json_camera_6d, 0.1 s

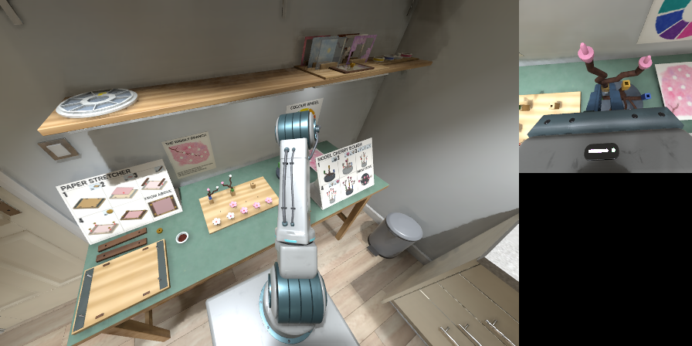R 154 -136 994, -31 11 94, 89 -32 33, 14. Camera 812, 0 -73 -69
{"arm": {"position": [0.154, -0.136, 0.994], "rotation": [-0.338, -0.941, -0.005, 0.889, -0.320, 0.327], "gripper": 0.014}}

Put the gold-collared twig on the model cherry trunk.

{"arm": {"position": [0.188, -0.161, 1.001], "rotation": [-0.337, -0.942, -0.009, 0.889, -0.321, 0.325], "gripper": 0.000}}
